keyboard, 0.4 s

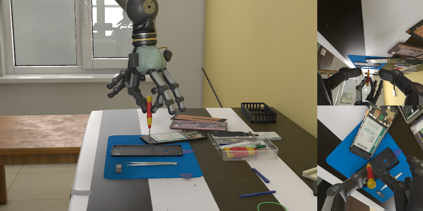R -21 253 1095, 7 99 -8, 83 -10 -55, 5, tips 0 -12 144, 23 78 145, 0 11 146, -23 78 145. L -36 266 1324, 4 70 -71, 100 0 6, 29, tips 0 25 129, 23 -102 129, 0 -22 131, -23 -103 129. Base. Camera 1051, 0 22 97, 100 0 0

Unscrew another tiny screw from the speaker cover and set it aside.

R> a1 r3 q38 x5
